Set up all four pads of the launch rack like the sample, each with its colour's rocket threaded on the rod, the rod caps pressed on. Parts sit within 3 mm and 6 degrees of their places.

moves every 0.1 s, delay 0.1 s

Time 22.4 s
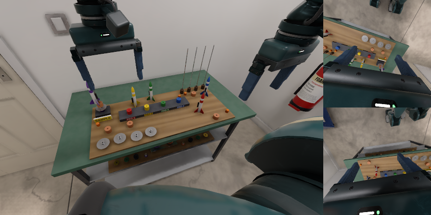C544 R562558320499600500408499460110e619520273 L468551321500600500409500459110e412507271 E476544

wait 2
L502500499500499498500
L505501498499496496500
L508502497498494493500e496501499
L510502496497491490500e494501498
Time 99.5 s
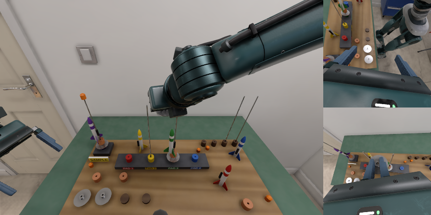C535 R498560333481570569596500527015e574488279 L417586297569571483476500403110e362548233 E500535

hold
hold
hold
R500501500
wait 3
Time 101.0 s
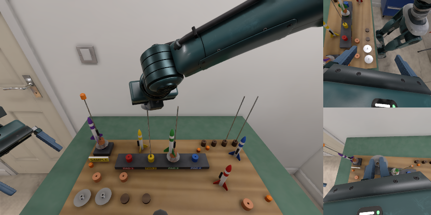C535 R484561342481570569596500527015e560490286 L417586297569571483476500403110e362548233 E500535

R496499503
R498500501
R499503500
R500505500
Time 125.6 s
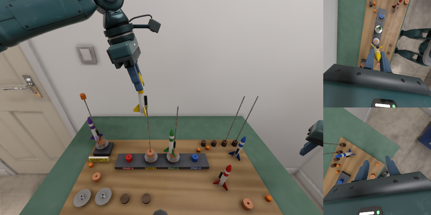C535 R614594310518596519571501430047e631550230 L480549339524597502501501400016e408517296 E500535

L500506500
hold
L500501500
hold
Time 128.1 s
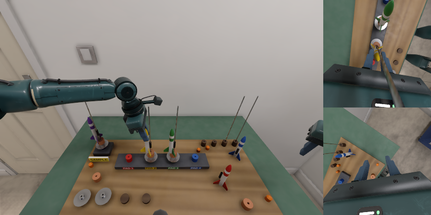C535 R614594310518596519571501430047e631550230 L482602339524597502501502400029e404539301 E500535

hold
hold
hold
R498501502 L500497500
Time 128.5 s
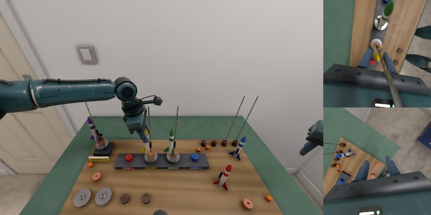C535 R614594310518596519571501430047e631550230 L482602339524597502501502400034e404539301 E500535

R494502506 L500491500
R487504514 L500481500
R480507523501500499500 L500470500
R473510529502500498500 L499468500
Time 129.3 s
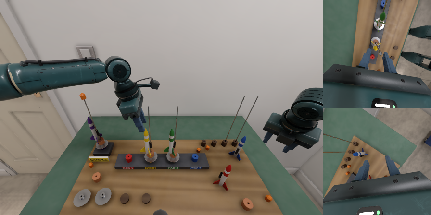C535 R594601331525594525571500430047e627543258 L476586336525597502501502400034e398532296 E500535

R467512535507500493500e479492548 L461497478500503494500e457507469
R467514534508500492500 L458497475499504491500e452514461
R467516533510500491500 L458497474499506488500e454515455
R472520530510500490500 L461498474498507486500
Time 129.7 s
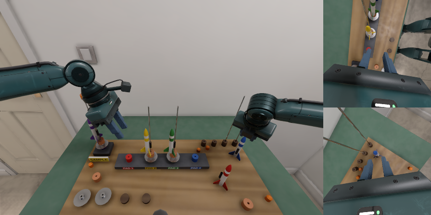C535 R580606346536586536571500429026e616541279 L459585326537593500495502400034e379536280 E500535

R478523528511500489500 L463498474498507485500
R487524525511499489500 L468499476497507485500
R498525523510499491500 L474500479497508485500
R505522519507500494500 L478500480497508485500
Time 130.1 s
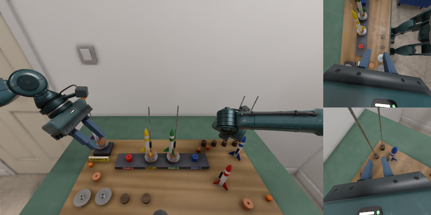C535 R574617358548573549571500430026e605547292 L445584315557582492484502401034e367544261 E500535

R507516513504500497500 L477501480496507485500
R505508508 L471502478497506489500
L462503477498503494500
L459504476499501498500
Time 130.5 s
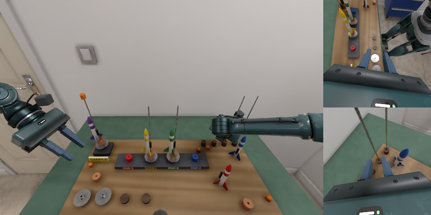C535 R576621362550570551571500430026e603549294 L432585305568571484477501403034e363547246 E500535

L460504478
L467503482
L478501488
L488501494
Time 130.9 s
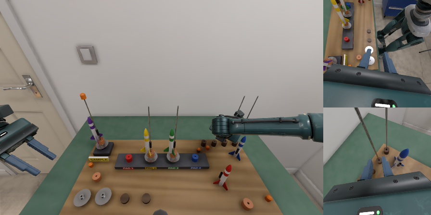C535 R576621362550570551571500430026e603549294 L418586297569571484477501403034e362547233 E500535

hold
hold
hold
R503504502
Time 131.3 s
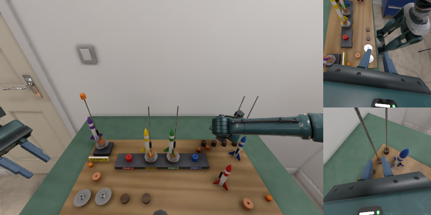C535 R576621361550570551571500430026e603549294 L417586297568571484476501403034e362547233 E500535

R505508505
R508512508
R509514510
R509512509
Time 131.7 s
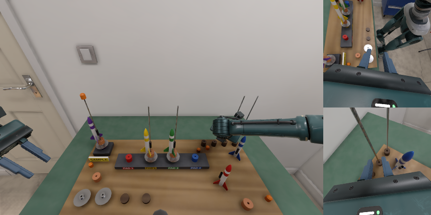C535 R579626365550570551571500430026e602552294 L417586297568571484476501403034e362547233 E500535

R507509506
R503504503
R501501501
hold
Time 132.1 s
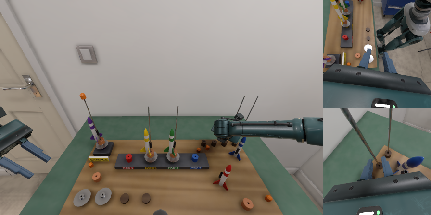C535 R581628367550570551571500430026e602553294 L417586297568571484476501403034e362547233 E500535

R500500500500500500474
hold
hold
hold
hold
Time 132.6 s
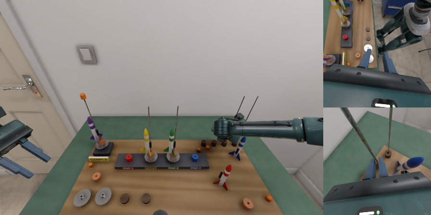C535 R581628366550570551571500430004e602553294 L417586297568571484476501403034e362547233 E500535

hold
hold
hold
R500494500
R500486500
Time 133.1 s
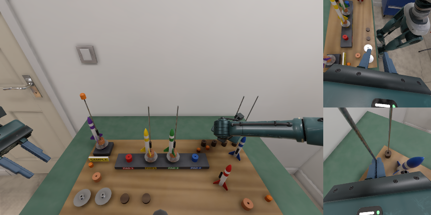C535 R581627366550570551571500430002e602552294 L417586297568571484476501403034e362547233 E500535

R500474500
R499468500e506482497
R495473498500498500500
R490482495500496500500
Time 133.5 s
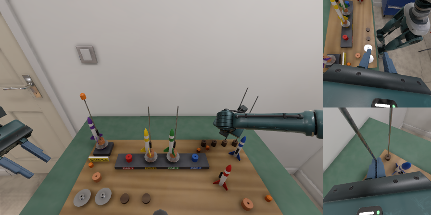C535 R580616366549570552572500431002e604547293 L417587297568571484476501403034e362547233 E500535

R479491489500491500500 L500500500
R470496484500486500500
R466500481500483499500
R466501480500482500500
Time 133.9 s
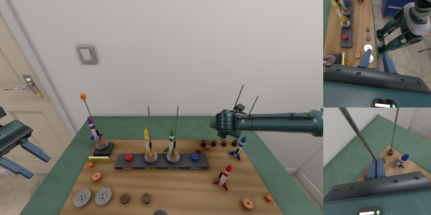C535 R568614360539570560584500445002e606545291 L417587297568571484476501403034e362547233 E500535

R468502481500482500500
R468502481500483500500e500497500
R463502479500485500500
R458501478500488500500
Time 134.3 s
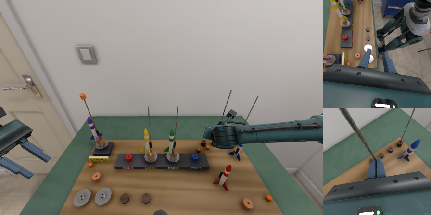C535 R553614351523569568595500468002e605545292 L417586297568571484476501403034e362547233 E500535

R457501478499493500500
R460501480
R471501485500499500500
R482501491
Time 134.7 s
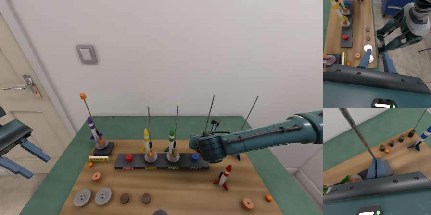C535 R537615343519570569597499475002e596547299 L417586297568571484476501403034e362547233 E500535

R492500496
hold
R500500500
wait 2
R500502500
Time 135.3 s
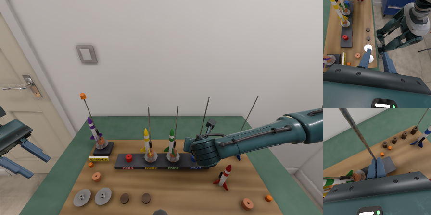C535 R534615341518570569597499475002e594547300 L417586297568571484476501403034e362547233 E500535

R500504500
R500506500
R501506500
R501506500
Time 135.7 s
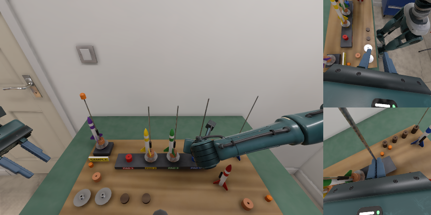C535 R535617341518570569597499475002e593549300 L417586297568571484476501403034e362547233 E500535

R500505500
R499504500
hold
R500500500
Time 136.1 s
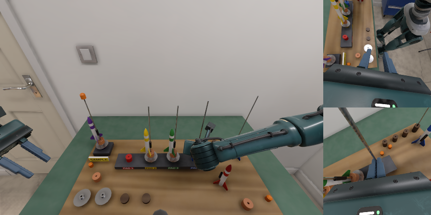C535 R535619342518570569597499475002e593550301 L417586297568571484476501403034e362547233 E500535

hold
R500500500
R500504500
R500509500
R500511500
R500510500
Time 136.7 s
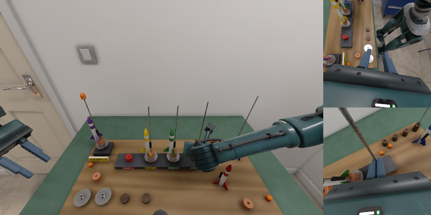C535 R535621342518570569597499475002e593552301 L417586297568571484476501403034e362547233 E500535

R500506500
hold
L500500500
hold
R500501500500500500524
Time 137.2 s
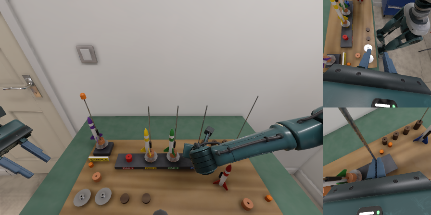C535 R535623342518570569597499475002e592552301 L417586297568571484476501403034e362547233 E500535

hold
hold
hold
hold
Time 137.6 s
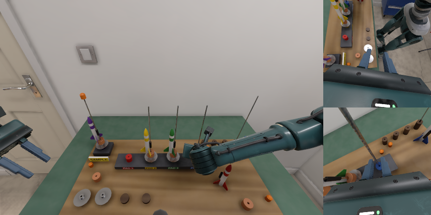C535 R535623342518570569597499475026e592553301 L417586297568571484476501403034e362547233 E500535

hold
R500499499
R499495496
R497491491
R496486484e499493501
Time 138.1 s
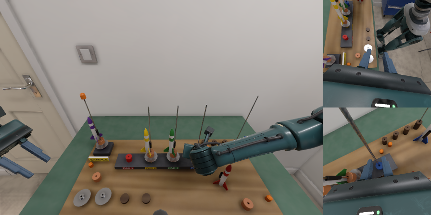C535 R534622340518570569597499475026e592552301 L417586297568571484476501403034e362547233 E500535

R496485479500501500500e498492502
R501495479500504500500
R509507483499506500500
R521508492499507500500
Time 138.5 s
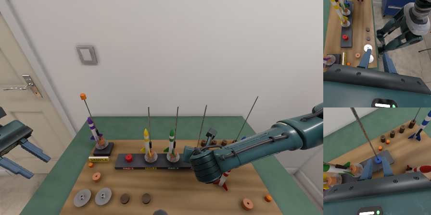C535 R534619332521570569596499472026e592552301 L417587297568571484476501403034e362547233 E500535

R532503503500508500500
R539493513500507500500
R543485520500506500500
R542479524500505500500
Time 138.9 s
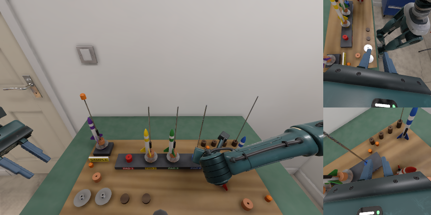C535 R548618334528570566592500461026e604549293 L417587297568571484476501403034e362547233 E500535

R541477525500505500500
R540477526500504500500e524483474
R540478526500504500500e518487477
R540479527500504500500e517490478
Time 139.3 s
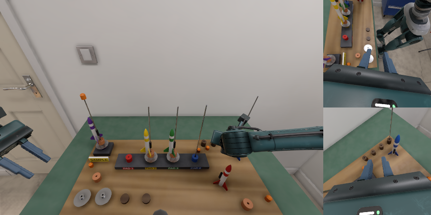C535 R567608346532570564589500455026e614542282 L417586297568571484476501403034e362548233 E500535

R541481527500503500500e514493480
R540487526501503500500e511496484
R536493523
R527498517500501499500
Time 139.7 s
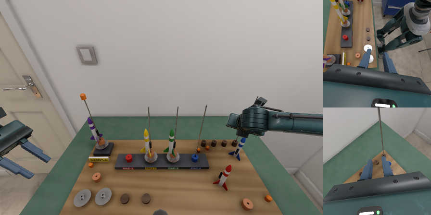C535 R584602357535570562587500451026e619541275 L417587297568571484476501403034e362547233 E500535

R517502510
R508502504
hold
hold
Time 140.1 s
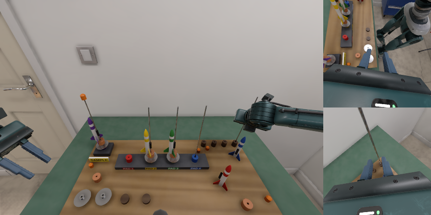C535 R591602361536570562587499450026e620541274 L417587297568571484476501403034e362547233 E500535

hold
R501504503
R503508506
R506512510
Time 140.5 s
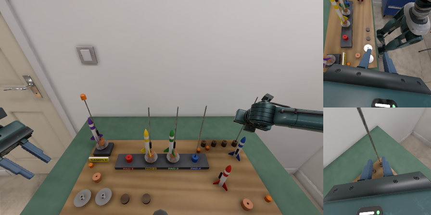C535 R591604362536570562587499451026e620542275 L417587297568571484476501403034e362547233 E500535

R507513512
R506512511
R504509508
R503505504
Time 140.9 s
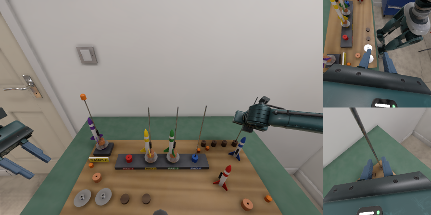C535 R594609366536570562587499450026e618543277 L417587297568571484476501403034e362547233 E500535

R501501501
hold
R500500500500500500474
hold
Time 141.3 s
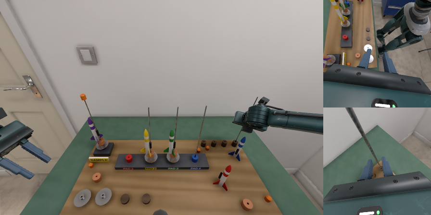C535 R594609367536570562587499451020e618543277 L417587297568571484476501403034e362547233 E500535

hold
hold
hold
hold
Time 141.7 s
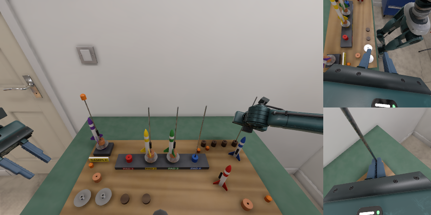C535 R594609367536570562587499451002e618544277 L417587297568571484476501403034e362547233 E500535

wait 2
R500493500
R500485500
R500474500
R499467499
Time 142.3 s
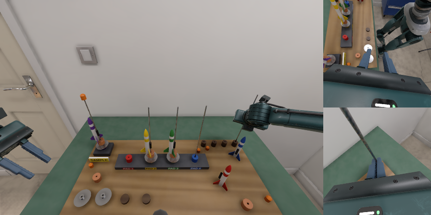C535 R594603367536570562587499451003e619542276 L417587297568571484476501403034e362547233 E500535

R494470496e501488496
R488477491e500489497
R478480484500500500500
R468480477
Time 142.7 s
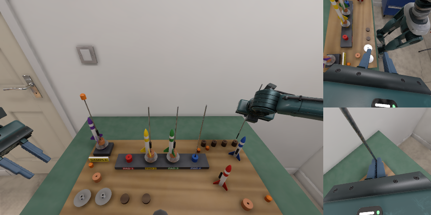C535 R590592364536570562587500450003e619536274 L417586297568571484476501403034e362547233 E500535

R462479473
R459480472
R458482473
R457482473e482482518
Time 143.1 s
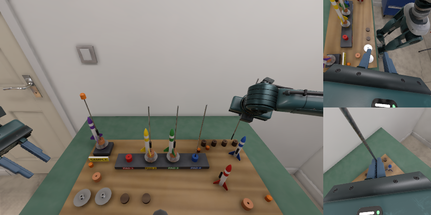C535 R574583352535570562587500451003e616532278 L417586297568571484476501403034e362547233 E500535

R456483473
R456485474
R455487475
R454488476
